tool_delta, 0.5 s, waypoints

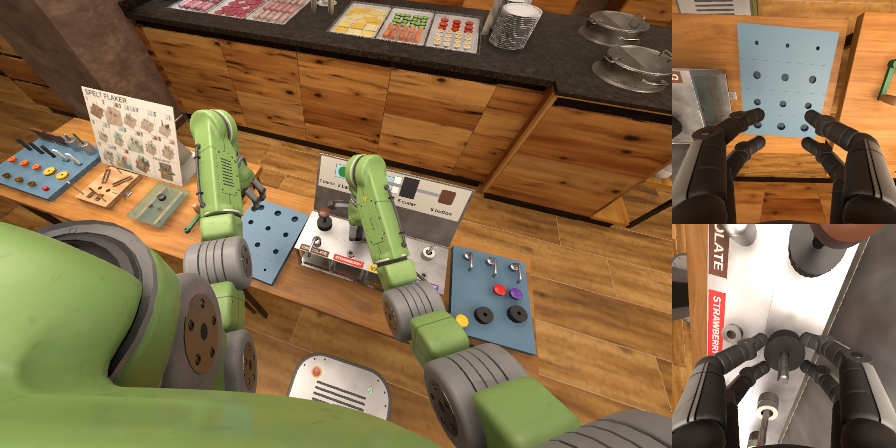R 68 675 414, 0 100 0, 5 0 100, 35, tips 19 -25 146, 18 26 146, -18 27 147, -18 -25 146. L -267 609 481, 0 100 0, -95 0 32, 44, tips 18 30 146, 18 -30 147, -18 -30 147, -18 30 147. Base. Camera 838, 0 84 55, 100 0 0

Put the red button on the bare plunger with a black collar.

R490500440500500434511t500494500i500505500m500504500r500493500 L500499500500500500500t500500500i500500500m500500500r500500500 B499500500
